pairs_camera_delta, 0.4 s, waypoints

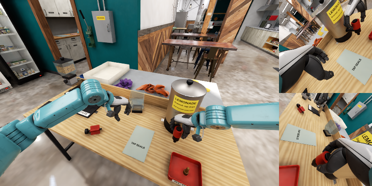R 195 196 539, 0 82 57, -51 -49 71, 45, tips 15 17 125, 24 77 125, 7 77 125. L -84 112 537, -1 81 58, -61 46 -64, 40, tips 15 -19 124, 24 -74 125, 7 -74 125. Base. Camera 1412, 0 -82 -58

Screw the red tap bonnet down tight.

R: position x=+0 y=-3 z=+3 rotation rx=+0.4 ry=-22.7 rz=-15.7 grip=-1 thumb thumb_x=+0 thumb_y=+0 thumb_z=+0 index index_x=+0 index_y=+0 index_z=+0 middle middle_x=+0 middle_y=-1 middle_z=+0 | L: position x=+0 y=+1 z=+1 rotation rx=-0.1 ry=+0.0 rz=+0.0 grip=+1 thumb thumb_x=+0 thumb_y=+0 thumb_z=+0 index index_x=+0 index_y=+0 index_z=+0 middle middle_x=+0 middle_y=-1 middle_z=+0 | base forward=+0 left=+0 turn_left=+0.0
